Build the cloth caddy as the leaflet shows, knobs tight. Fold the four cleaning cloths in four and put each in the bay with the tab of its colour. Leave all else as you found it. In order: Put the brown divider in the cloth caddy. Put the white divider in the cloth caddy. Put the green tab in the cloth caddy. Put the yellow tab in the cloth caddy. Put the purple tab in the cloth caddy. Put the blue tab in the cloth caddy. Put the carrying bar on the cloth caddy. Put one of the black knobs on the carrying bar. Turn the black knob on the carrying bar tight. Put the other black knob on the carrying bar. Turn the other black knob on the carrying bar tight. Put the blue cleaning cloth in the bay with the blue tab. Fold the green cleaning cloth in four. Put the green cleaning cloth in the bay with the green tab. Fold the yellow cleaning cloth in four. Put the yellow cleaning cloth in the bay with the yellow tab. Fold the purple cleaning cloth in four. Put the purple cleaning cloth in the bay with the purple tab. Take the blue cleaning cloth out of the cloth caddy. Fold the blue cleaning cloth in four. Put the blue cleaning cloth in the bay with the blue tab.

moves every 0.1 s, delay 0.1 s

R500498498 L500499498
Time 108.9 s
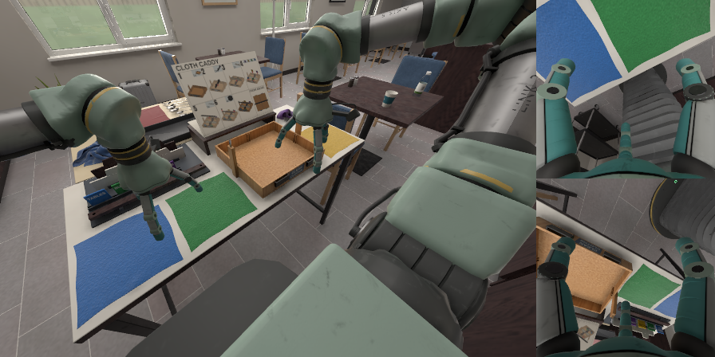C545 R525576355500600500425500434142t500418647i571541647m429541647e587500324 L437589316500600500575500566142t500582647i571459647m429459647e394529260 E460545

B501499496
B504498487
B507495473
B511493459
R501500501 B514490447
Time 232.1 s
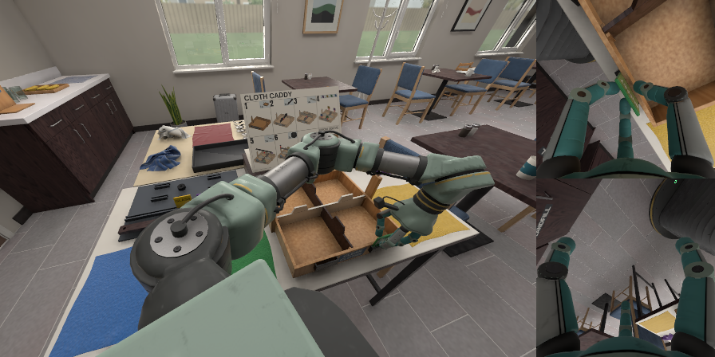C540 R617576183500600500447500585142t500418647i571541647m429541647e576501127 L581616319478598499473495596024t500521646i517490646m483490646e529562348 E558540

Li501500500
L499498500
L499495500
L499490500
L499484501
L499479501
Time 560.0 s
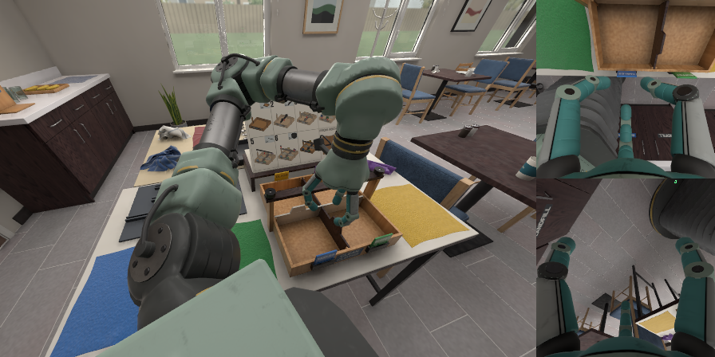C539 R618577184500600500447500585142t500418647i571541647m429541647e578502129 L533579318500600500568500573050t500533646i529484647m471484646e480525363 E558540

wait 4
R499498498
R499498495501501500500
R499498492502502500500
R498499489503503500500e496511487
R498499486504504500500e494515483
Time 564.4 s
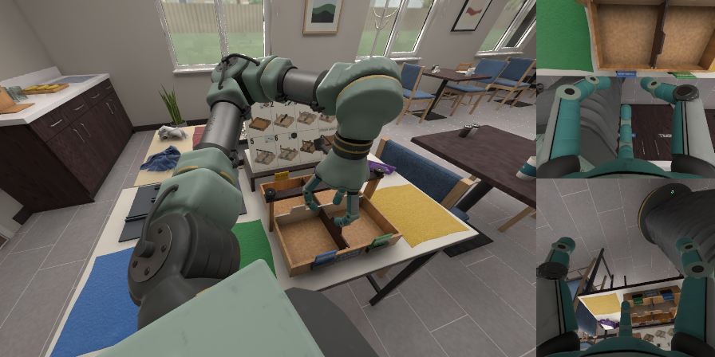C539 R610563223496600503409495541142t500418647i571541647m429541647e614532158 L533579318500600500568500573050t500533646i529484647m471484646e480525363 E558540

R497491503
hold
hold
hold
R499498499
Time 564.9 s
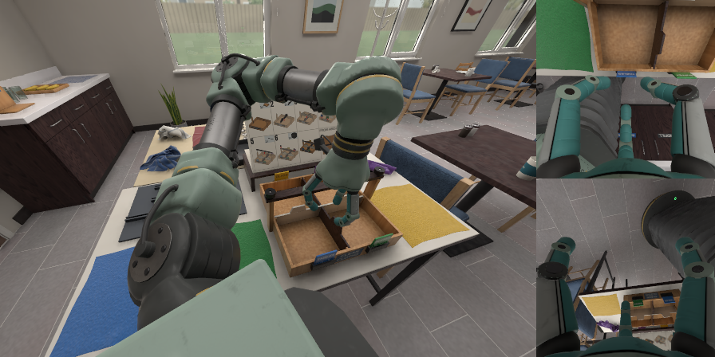C541 R612556223500600500408500540142t500418647i571541647m429541647e617525158 L535574316500600500568500574050t500533646i529484647m471484646e482520361 E558540

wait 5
R498498499
hold
hold
B499500504
B497502518
B494504536
B491505552
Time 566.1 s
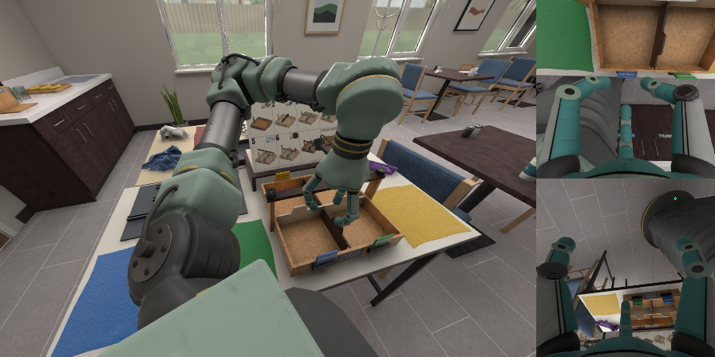C539 R609560226499600500407499538142t500418647i571541647m429541647e615529164 L531579318500600500566500575050t500533646i529484647m471484646e473525363 E558540

B490505556
B491505550
B495504533
hold
B500500502
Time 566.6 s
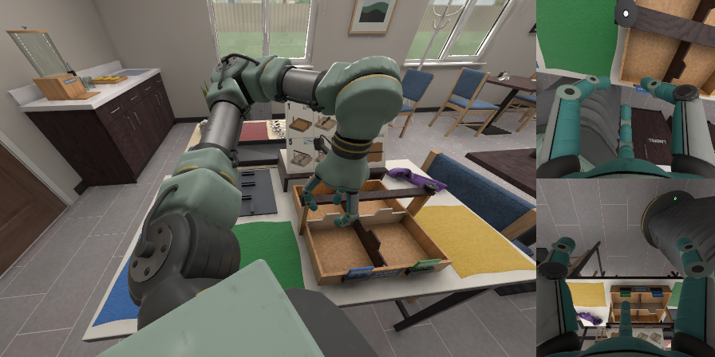C540 R610559225500600500408500540142t500418647i571541647m429541647e616529160 L533578318501600499567500574050t500533646i529484647m471484646e481525363 E558540

B500499501
B499500504
B499500506
B498501507
B498501509
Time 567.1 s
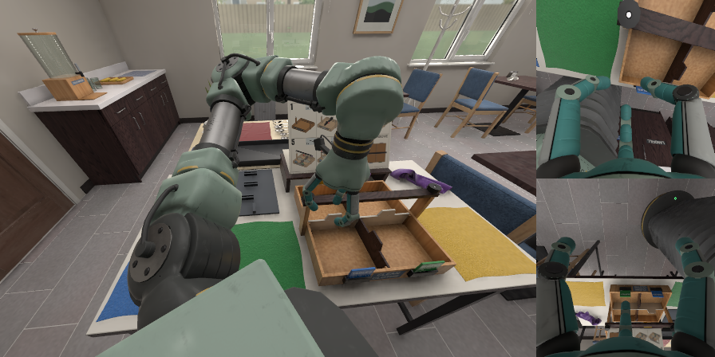C539 R608559227500600500408500539142t500418647i571541647m429541647e613528163 L531578320500600500567500574050t500533646i529484647m471484646e476524366 E558540

B498502511
B498501512
L500499499 B498501513
B498501514
B498502516
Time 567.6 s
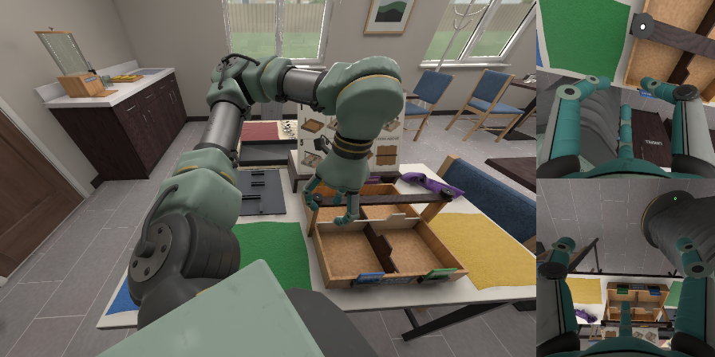C540 R613559221500600500408500540142t500418647i571541647m429541647e618528158 L536578315500600500568500574050t500533646i529484647m471484646e482524360 E558540

B497502516
B497502517
B497502518
B497502519
B497502519
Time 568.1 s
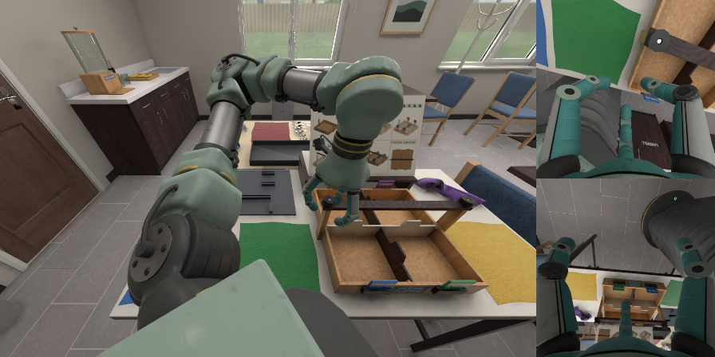C540 R610559225500600500408500540142t500418647i571541647m429541647e616528161 L533577318500600500567500574050t500533646i529484647m471484646e480524364 E558540

B497502519
B497502519
B497502519
B497502519
B497502518
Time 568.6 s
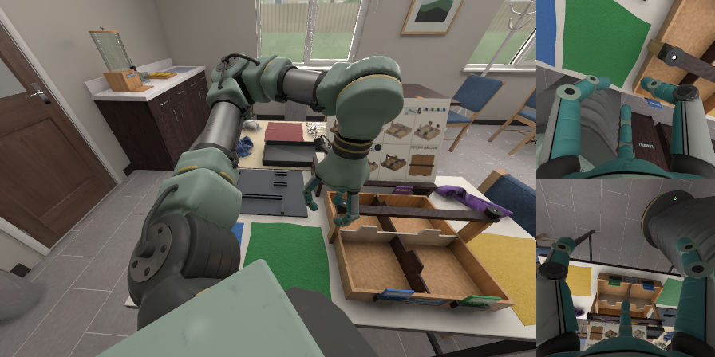C539 R611558227500600500408500538142t500418647i571541647m429541647e618527163 L533577319500600500566500575050t500533646i529484647m471484646e478523364 E558540

B496502518
B497501517
B497501517
B498501516
B497502515
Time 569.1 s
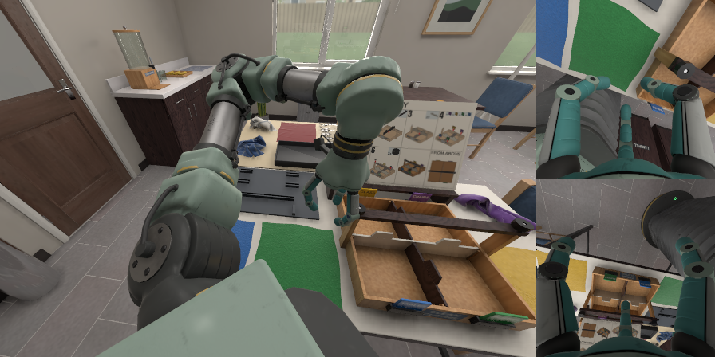C540 R611560227500600500408500539142t500418647i571541647m429541647e616529164 L534578320500600500567500574050t500533646i529484647m471484646e479525366 E558540

B498502513
B498502512
B500500500
hold
hold
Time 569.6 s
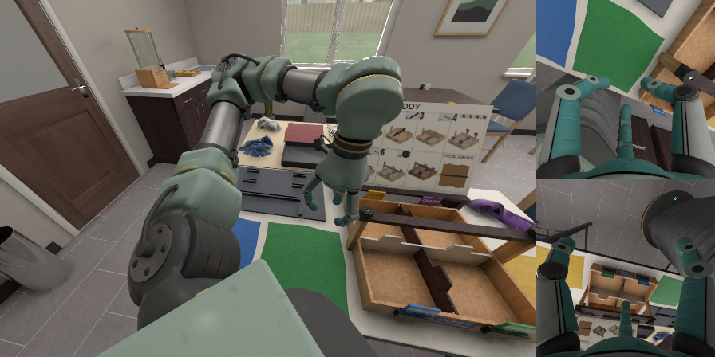C540 R609560223500600500409500541142t500418647i571541647m429541647e614529159 L534578317500600500568500573050t500533646i529484647m471484646e481525364 E558540

R499499500
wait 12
E491502
E467507
E434515
E399523
E373529
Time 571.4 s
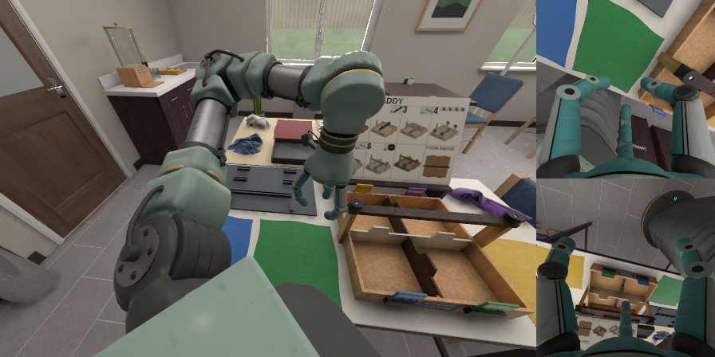C541 R611559233500600500406500535142t500418647i571541647m429541647e620529169 L530578322500600500564500577050t500533646i529484647m471484646e474524365 E550542

E360532
E364531
E383526
E415519
hold
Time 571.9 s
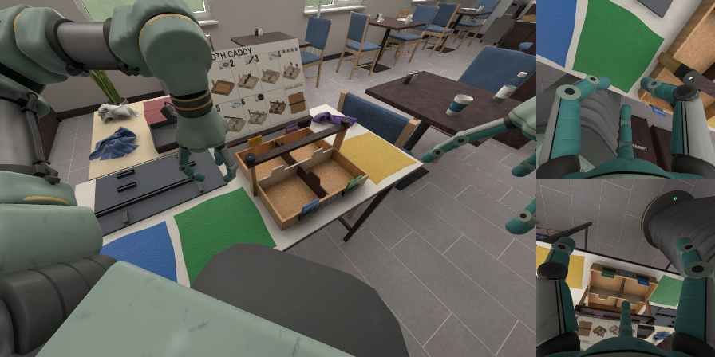C549 R589557297500600500404500472142t500418647i571541647m429541647e634526251 L471576319500600500505500600050t500533646i529484647m471484646e400522320 E512550

hold
hold
hold
hold
hold
hold
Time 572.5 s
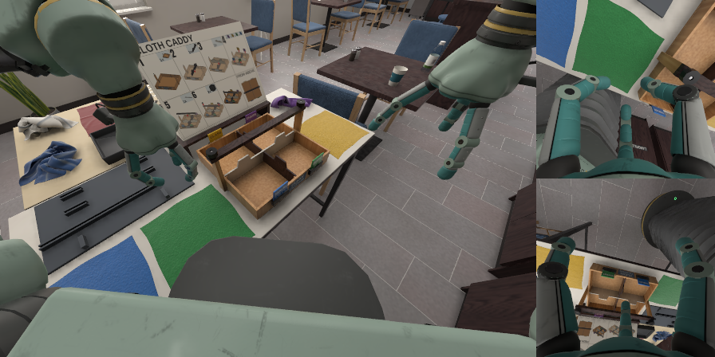C552 R571554318500600500413500451142t500418647i571541647m429541647e625523283 L450572313500600500482500598050t500533646i529484647m471484646e382519298 E505552

B497499500
B486494500
B473488500
B465485500
B467486500
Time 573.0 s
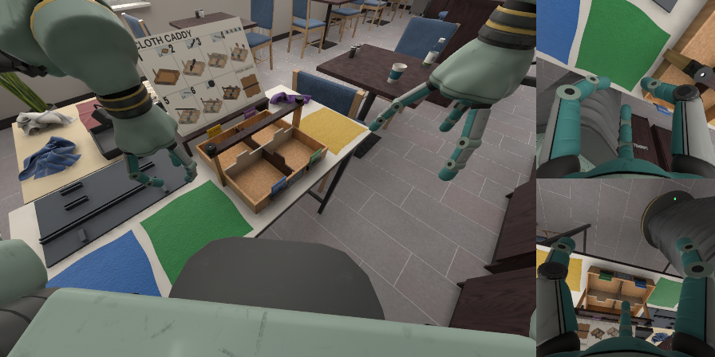C553 R574554308500600500413500451142t500418647i571541647m429541647e629523272 L453573304501600500482500598050t500533646i529484647m471484646e385519288 E505552

B479491500
B493497502
B500501509
B501502519
B499503530
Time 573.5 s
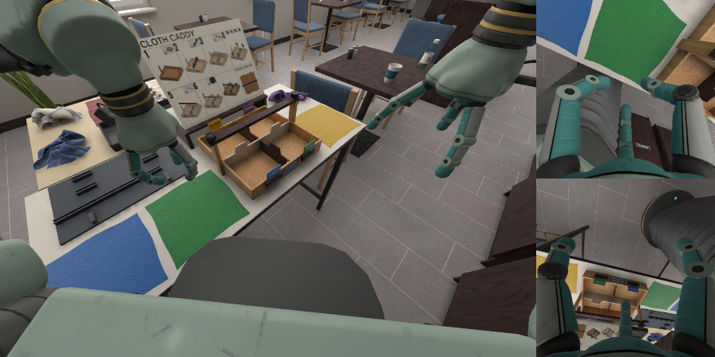C552 R567555322500600499414499450142t500418647i571541647m429541647e622524287 L447574315500600499481501598050t500533646i529484647m471484646e378520297 E505552

B496503540
B494503548
B494504556
B494504563
B493505569
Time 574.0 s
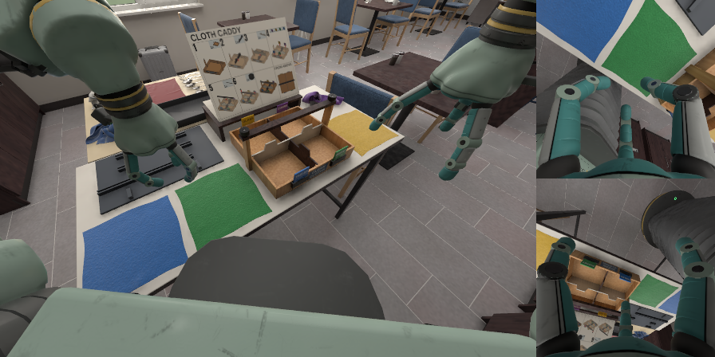C552 R569555316499600501414500449142t500418647i571541647m429541647e626525281 L448574308500600501480500598050t500533646i529484647m471484646e382521296 E505552

B493505573
B493505575
B493505576
B493505576
B493505575
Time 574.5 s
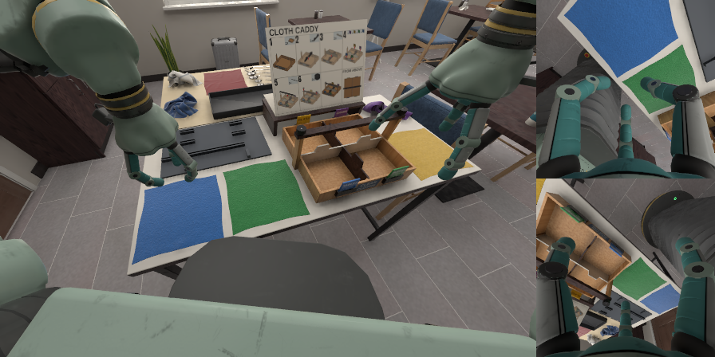C552 R566555315500600500414500448142t500418647i571541647m429541647e624524279 L445574307500600500479500598050t500533646i529484647m471484646e380520294 E505552

B493505571
B493505566
B494504560
B495504554
B496503545
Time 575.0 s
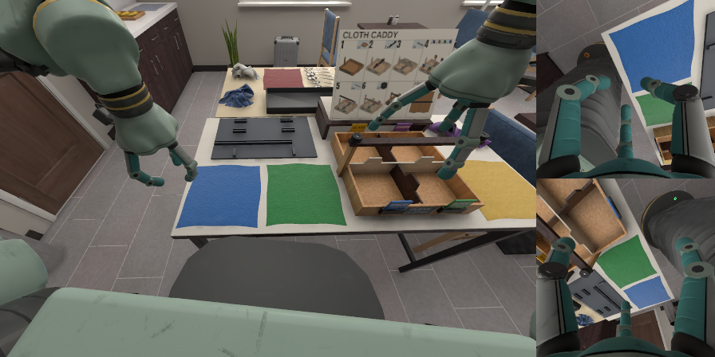C552 R567555318500600500416500446142t500418647i571541647m429541647e623524286 L446574306501600500477500597050t500533646i529484647m471484646e379520288 E505552

B497502536
B498502526
B498502516
hold
hold
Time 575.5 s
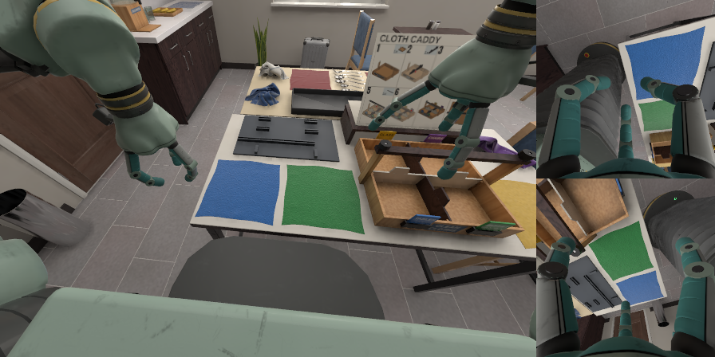C552 R570555319500600500413500450142t500418647i571541647m429541647e625524284 L449573313501600500481500598050t500533646i529484647m471484646e381520297 E505552

hold
hold
hold
hold
R493503498500499500500t500501500i499500500m501500500 L499502500
R485507499500497500500t500506502i493496503m507496503 L500506501
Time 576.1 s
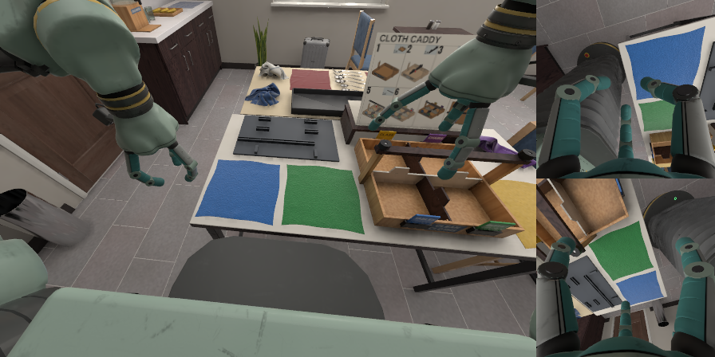C552 R570555319500600500413500450142t500418647i571541647m429541647e625524284 L450573313500600500482500598050t500533646i529484647m471484646e381520298 E505552

R474514499500494500500t500503500i497498500m503499500 L500512503
R465518500500491500500t500508499i494496499m506496499 L500516505
R457523499500489500500t500509499i493496498m507496498 L500521507
R452526499500487500500t500503501i496498501m503498501 L500525509500501500500
R448529498500486500500t500510502i486492503m514492503 L500529510
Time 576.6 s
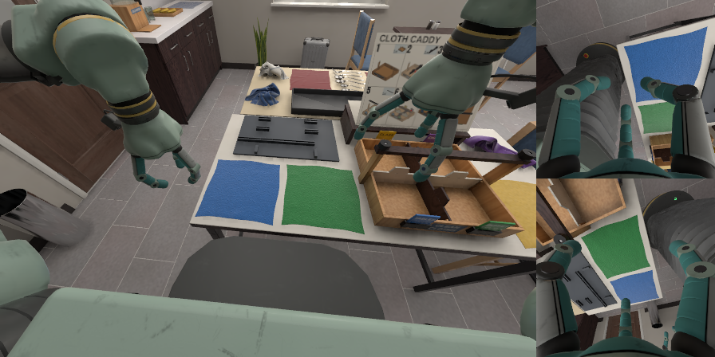C552 R561560319500600500417500444129t500428647i562536647m438536647e620527291 L450578315500600500482500598050t500533646i529484647m471484646e381522299 E505552

R446530498500485500500t500502500i495497500m505497500 L500532511
R445530498500485500500t500507498i494497498m506497498 L500534511
R445530499500486501500t500506499i496498498m503498498 L500535511
R446530499501486501500t500508499i493496499m507496499 L500535510501501500500
R446531499501486501500t500508500i491494500m509495500 L500533508
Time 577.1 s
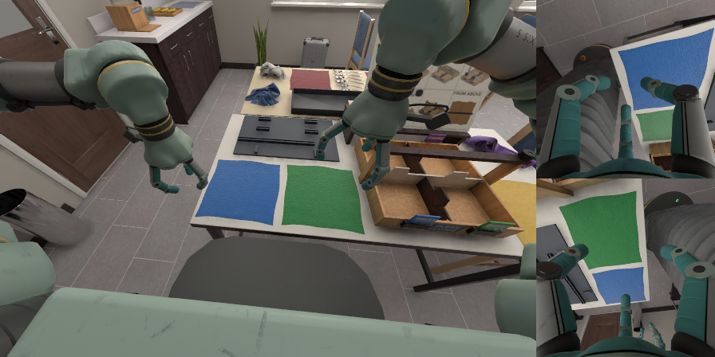C552 R539572318500600500430500428106t500438647i552530647m448530647e603535308 L450591320500600499482501598050t500533646i529484647m471484646e382530303 E505552

R447531498500486500500t500508500i490494500m510494500 L500531505
R448532498500486500500t500508500i490494500m510494500 L500530503
R452534498500487500500t500507500i491495500m510494500 L500529501
R457537497500488501500t500507500i496498500m506496500 L501529500
R462540497500489501500t500507500i495498500m505497500e465532515 L501528499e502513505
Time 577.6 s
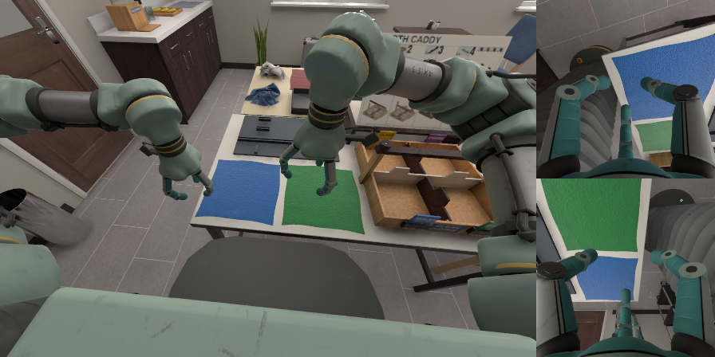C552 R520585318501600500444500417076t500450647i538522647m462522647e586543318 L450604322500600500483500599050t500533646i529484647m471484646e382537305 E505552

R465542497500490501500t500512500i495497500m505497500 L502528498e502515505
R467543496501490501500t500510500 L501527498e502514504
R468543496501490501500t500505500i495497500m505497500 L501526498
R469543496501490500500t500503499i498499499m502499499 L501523499
R470542497500490500500t500507498i491495497m509495497 L501520499
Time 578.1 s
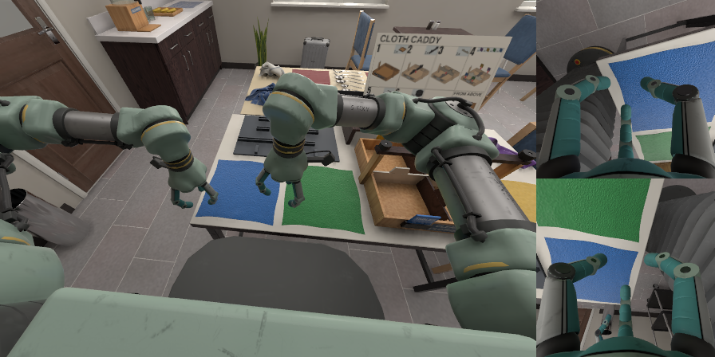C552 R507601317500600500456500410058t500462647i532519647m468518647e574555321 L450615322500600500483500599050t500533646i529484647m471484646e383543306 E505552

R474540497500492500500t500504500i497498500m503499500 L501517499
R479536497500493500500t500504500i494496499m506496499 L501515499
R486532498t500512497i485491495m515491495 L501513499
R492527498t500500501i501501501m498501501 L501512499
R496524499t500497501 L501511498
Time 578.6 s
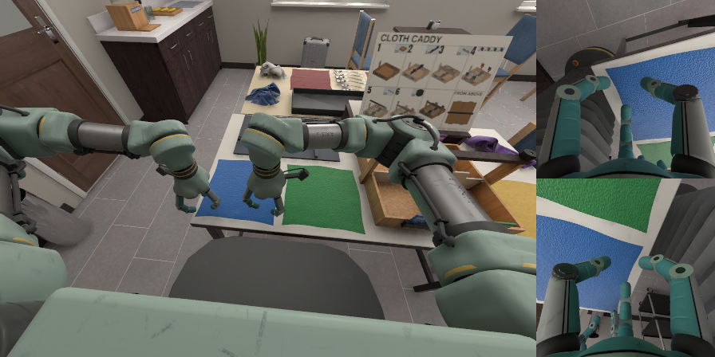C552 R498615317501600500465500406032t500473645i520511644m480511644e567563322 L450621322500600500483500599050t500533646i529484647m471484646e384546307 E505552

R499521499 L501511499
R500520498 L501510499
R501518499i502501500m499501500 L501508499
R501515498 L501506499
R501511499 L501504499
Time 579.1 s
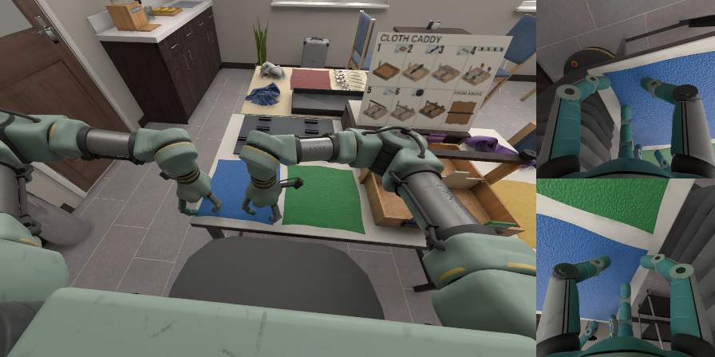C552 R497623317500600500465500406049t500467646i528516647m471516647e566568321 L450625322500600500483500599050t500533646i529484647m471484646e384548307 E505552

L501502499
R501503499
hold
hold
hold
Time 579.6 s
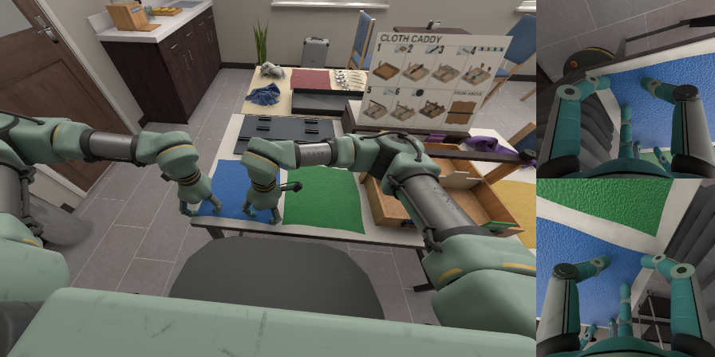C552 R497626317500600500465500406050t500467646i529517647m472517647e567570321 L450626322500600500483500599050t500533646i529484647m471484646e384549307 E505552

hold
hold
hold
hold
L502498499
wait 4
R501500499 L501500499
R501501499 L500501499
R501502499 L500502498
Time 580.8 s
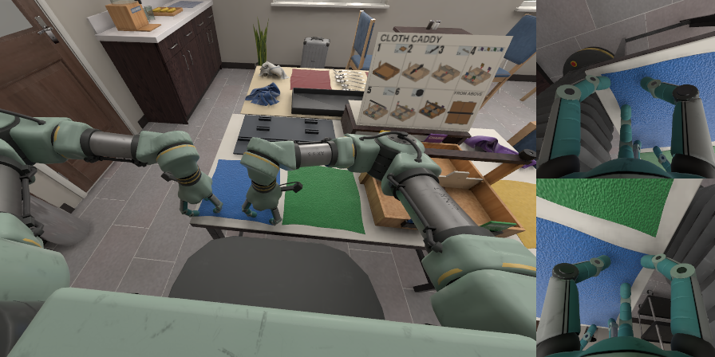C552 R497626317500600500465500406050t500467646i529517647m472517647e567570321 L450626322500600500483500599050t500533646i529484647m471484646e384549308 E505552

R501502499 L500502498
L501501498
hold
hold
L501499499
hold
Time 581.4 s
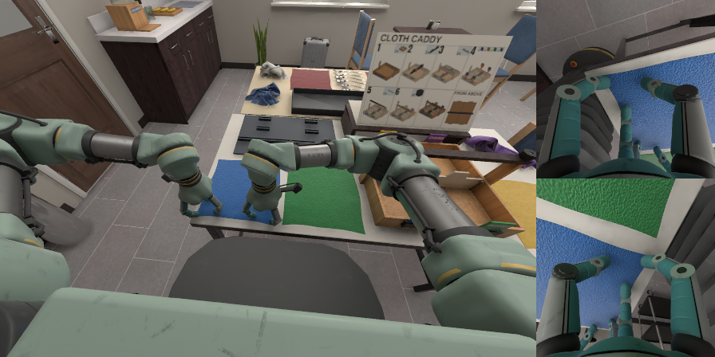C552 R497627317500600500465500406050t500467646i529517647m472517647e567570321 L450627322500600500483500599050t500533646i529484647m471484646e384550308 E505552

hold
R500500499 L501500499
R500501499 L501501499
hold
R501501499
Lm500499500
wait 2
R500500499t500502499i497498499m503498499 Lt500497499i495502498m504502499
R500500500t500508498i489494497m511494497 L502500500t500488496i484509494m515508495
